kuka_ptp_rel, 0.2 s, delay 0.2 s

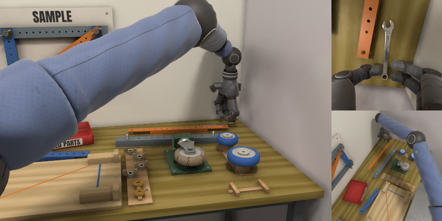R joints -55 125 14 43 -65 47 80, 720 -999 25, 6 0 -100, 100 -5 6, 18, tips 0 -21 158, 15 20 160, -15 20 160. Torso joints 467. Base. Camera -316 -415 434, 91 -28 -30, -30 -96 -2

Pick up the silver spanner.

PTP_REL {A1 -0.29, A2 -0.17, A3 0.21, A4 0.07, A5 0.28, A6 -0.19, A7 0.17}
GRIP(18.6)
